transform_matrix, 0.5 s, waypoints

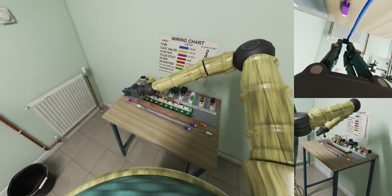R 785 178 115, 40 79 -46, -89 45 0, 15. Base. Camera 133 2 685, 72 2 -69, 3 -100 0
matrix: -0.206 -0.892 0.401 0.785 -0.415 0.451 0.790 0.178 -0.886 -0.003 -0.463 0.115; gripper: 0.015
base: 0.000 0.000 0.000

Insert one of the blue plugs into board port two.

matrix: -0.381 -0.895 0.231 0.804 -0.772 0.445 0.454 0.106 -0.510 -0.005 -0.860 0.176; gripper: 0.007
